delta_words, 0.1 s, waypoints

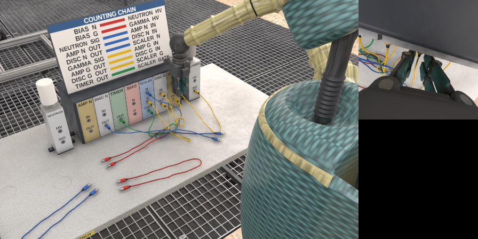R -21 838 1376, -4 100 4, 82 0 57, 21. Camera 961, -2 59 81, 100 3 0

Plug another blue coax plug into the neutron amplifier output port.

R right 1 up 2 near 1 tipaway 0 open 6
